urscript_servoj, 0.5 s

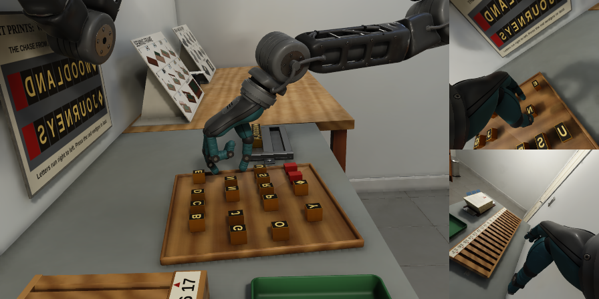R joints 17 20 6 118 21 -97 4, 531 -331 1217, 0 0 -100, 100 0 0, 96, tips 15 -12 123, 21 106 124, 4 106 125, -13 107 122. L joints 8 19 -66 104 28 -55 -21, 240 -94 933, -1 1 -100, -11 99 1, 23, tips 15 -20 124, 16 -73 126, 6 -43 74, -10 -40 66. Torso joints 676. Camera 894 -45 1213, -93 -8 -35, -5 100 -8
servoj([0.2880, 0.3420, 0.1017, 2.0542, 0.3584, -1.7011, 0.0716]) # right
rq_move(0) # right
set_thumb([0.015, -0.012, 0.123]) # right
set_index([0.021, 0.106, 0.124]) # right
set_middle([0.004, 0.106, 0.125]) # right
set_ring([-0.013, 0.107, 0.122]) # right
servoj([0.1458, 0.3394, -1.1534, 1.8215, 0.4919, -0.9637, -0.3608]) # left
rq_move(193) # left
set_thumb([0.015, -0.020, 0.124]) # left
set_index([0.016, -0.073, 0.126]) # left
set_middle([0.006, -0.043, 0.074]) # left
set_ring([-0.010, -0.040, 0.066]) # left
set_torso([0.676])

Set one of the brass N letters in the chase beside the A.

servoj([0.1460, 0.3342, -1.1634, 1.7613, 0.5059, -0.9116, -0.3942]) # left
rq_move(212) # left
set_thumb([0.015, -0.025, 0.124]) # left
set_index([0.016, -0.068, 0.126]) # left
set_middle([0.006, -0.044, 0.075]) # left
